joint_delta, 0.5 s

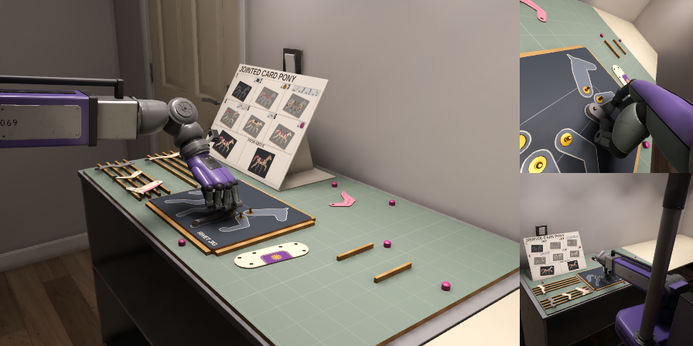R joints -8 83 63 -39 -76 82, 639 -25 25, -1 -4 -100, 40 -92 3, 0, tips 18 34 105, 19 59 105, 7 32 73, -8 29 67, -17 31 59. Torso joints 697. Base. Camera 326 -933 452, 38 86 -33, 91 -41 0

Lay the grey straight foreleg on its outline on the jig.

R483507553463358407500t500502498i500496498m500500500r500500498l501500501 B500500500
